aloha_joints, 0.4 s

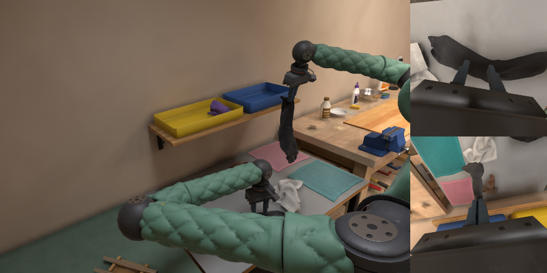R joints 111 57 -85 116 100 -99 59, 683 -272 469, 21 0 -98, 0 100 0, 3. L joints 82 36 -99 125 77 -83 73, 564 30 71, 1 -1 -100, 31 95 0, 41. Torso joints 649. Camera -49 678 856, 75 -50 -43, -57 -82 -6
[1.440, 0.622, -1.720, 2.189, 1.337, -1.443, 1.277, 0.37, 1.932, 1.000, -1.478, 2.025, 1.737, -1.725, 1.038, 0.02, 0.649]

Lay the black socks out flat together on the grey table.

[1.443, 0.794, -1.715, 2.217, 1.343, -1.429, 1.292, 0.37, 1.932, 1.001, -1.478, 2.024, 1.737, -1.725, 1.037, 0.03, 0.649]
